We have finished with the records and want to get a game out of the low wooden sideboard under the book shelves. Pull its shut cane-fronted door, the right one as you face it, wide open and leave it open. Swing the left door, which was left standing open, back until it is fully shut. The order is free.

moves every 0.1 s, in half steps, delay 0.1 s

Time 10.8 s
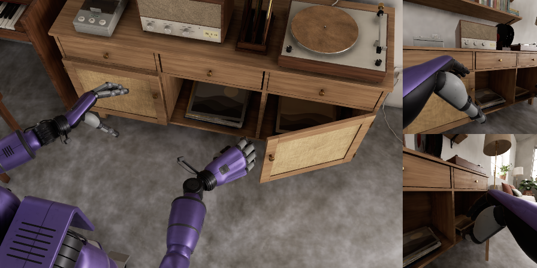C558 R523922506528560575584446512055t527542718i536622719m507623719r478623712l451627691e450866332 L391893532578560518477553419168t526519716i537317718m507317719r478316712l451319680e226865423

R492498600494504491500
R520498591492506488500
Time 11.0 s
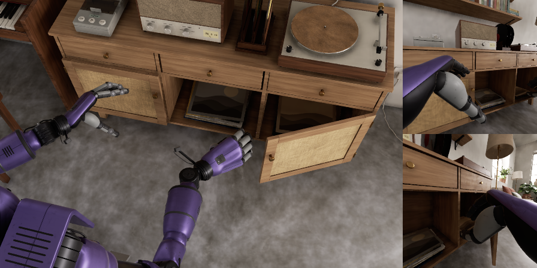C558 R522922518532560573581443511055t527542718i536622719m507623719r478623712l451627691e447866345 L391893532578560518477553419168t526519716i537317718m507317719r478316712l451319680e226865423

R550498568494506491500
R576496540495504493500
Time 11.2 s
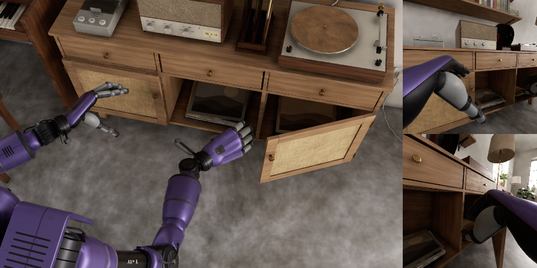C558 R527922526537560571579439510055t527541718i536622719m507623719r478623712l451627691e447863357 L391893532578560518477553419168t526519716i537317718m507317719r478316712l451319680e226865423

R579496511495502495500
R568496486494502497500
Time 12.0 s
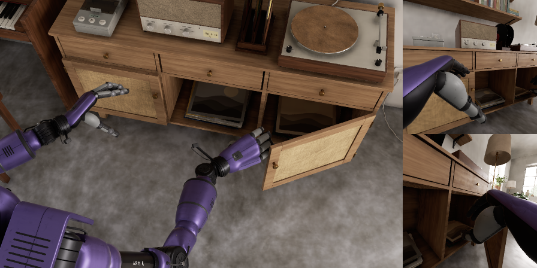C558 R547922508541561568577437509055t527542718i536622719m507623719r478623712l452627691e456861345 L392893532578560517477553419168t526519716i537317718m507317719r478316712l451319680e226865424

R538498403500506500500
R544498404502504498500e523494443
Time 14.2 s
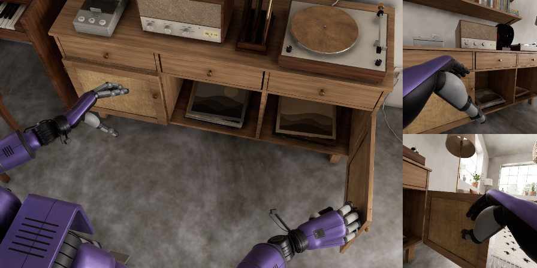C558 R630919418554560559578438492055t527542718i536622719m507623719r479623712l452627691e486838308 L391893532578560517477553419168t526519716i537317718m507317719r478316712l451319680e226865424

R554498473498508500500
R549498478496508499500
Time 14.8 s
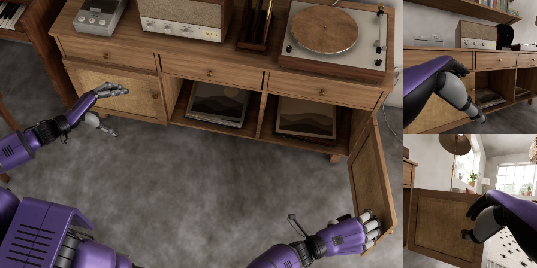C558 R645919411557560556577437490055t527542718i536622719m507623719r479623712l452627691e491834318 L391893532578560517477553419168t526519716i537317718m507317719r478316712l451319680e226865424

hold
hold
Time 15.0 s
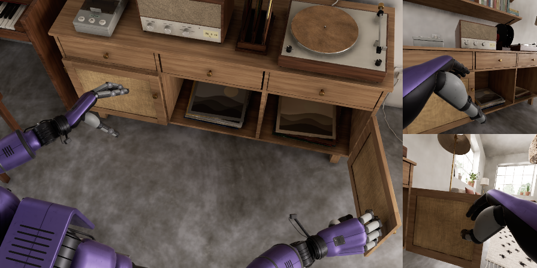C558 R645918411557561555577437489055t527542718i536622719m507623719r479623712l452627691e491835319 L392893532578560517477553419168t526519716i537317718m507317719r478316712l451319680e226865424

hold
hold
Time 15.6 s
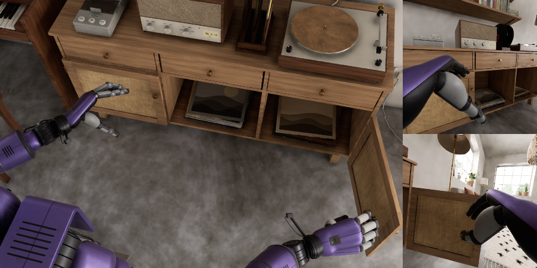C558 R638917409558562553577437488072t527533718i536631719m507631719r478632712l452636691e487838308 L392893532578560517477553419168t526519716i537317718m507317719r478316712l451319680e226865424

R436488482e466522443
R428486481t500499500e454530441
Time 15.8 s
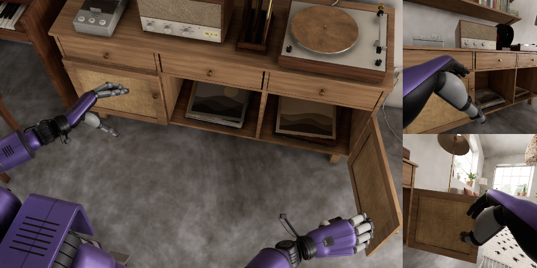C558 R631916407558562553577438488074t527532718i536632719m507633719r478633712l452637691e483840299 L392893532578560517477553419168t526519716i537317718m507317719r478316712l451319680e226865424

R425484478e456522441
R440484481
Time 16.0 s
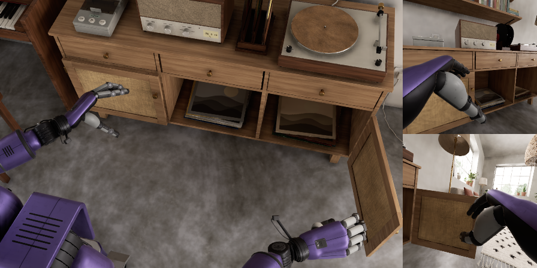C558 R623915405558562553577438488075t527532718i536632719m507633719r478633712l452637691e478842290 L392893532578560517477553419168t526519716i537317718m507317719r478316712l451319680e226865424

R461490489
R482498497
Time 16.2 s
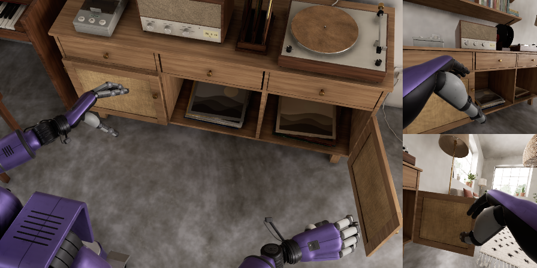C558 R618913403558561553577437488075t527531718i536632719m507633719r478633712l452637691e475842286 L391893532578560517477553419168t526519716i537317718m507317719r478316712l451319680e226865424

hold
hold
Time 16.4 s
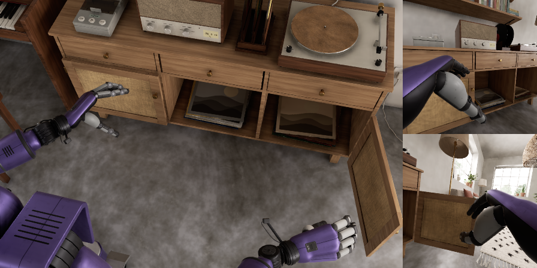C558 R618913403558561554577437488075t527531718i536632719m507633719r478633712l452637691e475842286 L391893532578560517477553419168t526519716i537317718m507317719r478316712l451319680e226865424

hold
hold
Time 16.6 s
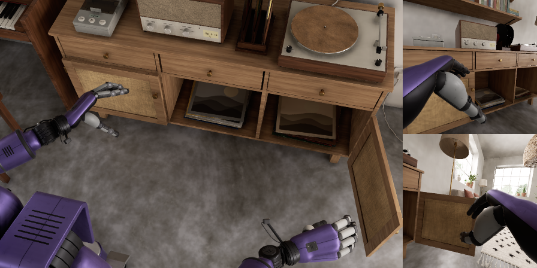C558 R618913404558561555577437489075t527531718i536632719m507633719r478633712l452637691e475842286 L391893532578560517477553419168t526519716i537317718m507317719r478316712l451319680e226865424

hold
hold
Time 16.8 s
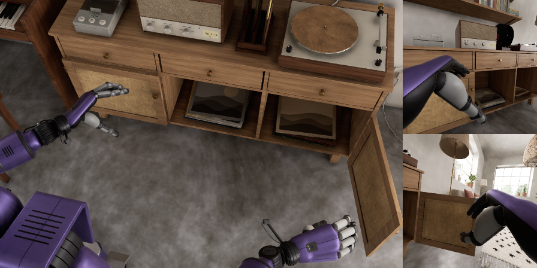C558 R618913404558561555577437489075t527531718i536632719m507633719r478633712l452637691e475842285 L391893532578560517477553419168t526519716i537317718m507317719r478316712l451319680e226865424

hold
hold
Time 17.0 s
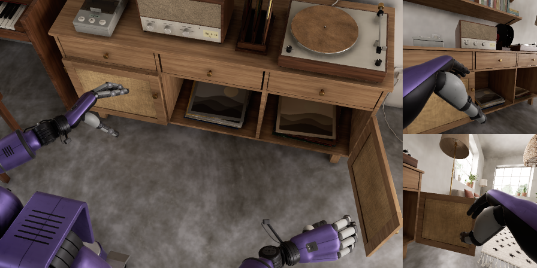C558 R618913404558561555577437489075t527531718i536632719m507633719r478633712l452637691e475842286 L391893532578560517477553419168t526519716i537317718m507317719r478316712l451319680e226865424

hold
hold
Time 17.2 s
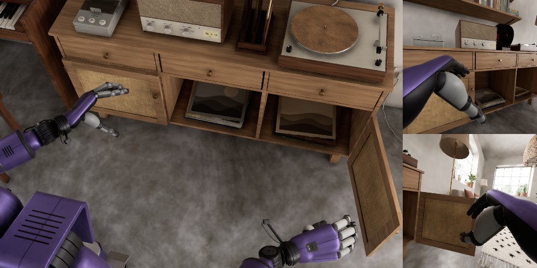C558 R618913404558561555577437489075t527531718i536632719m507633719r478633712l452637691e475842286 L391893532578560517477553419168t526519716i537317718m507317719r478316712l451319680e226865424

hold
hold
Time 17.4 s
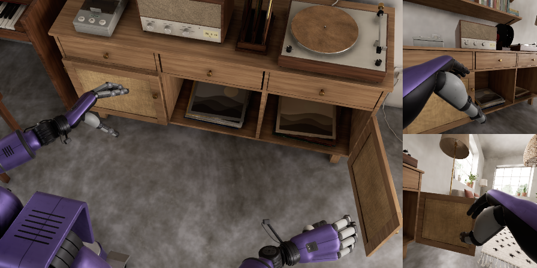C558 R618913404558561555577437489075t527531718i536632719m507633719r478633712l452637691e475842286 L391893532578560517477553419168t526519716i537317718m507317719r478316712l451319680e226865424

hold
hold
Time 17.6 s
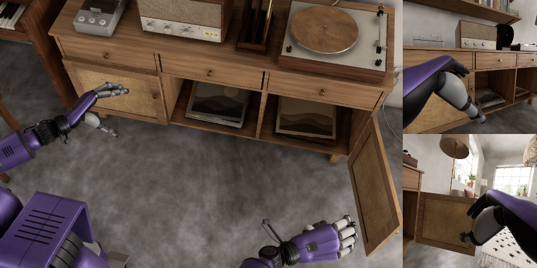C558 R618913404558561555577437489075t527531718i536632719m507633719r478633712l452637691e475842286 L391893532578560517477553419168t526519716i537317718m507317719r478316712l451319680e226865424

hold
hold
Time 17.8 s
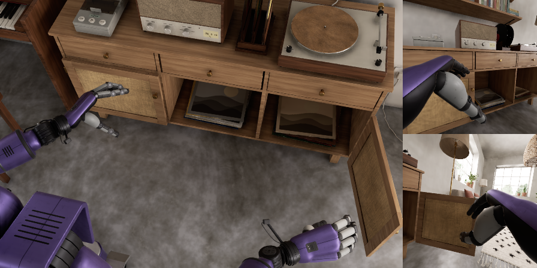C558 R618913404558561555577437489075t527531718i536632719m507633719r478633712l452637691e475842286 L391893532578560517477553419168t526519716i537317718m507317719r478316712l451319680e226865424

done
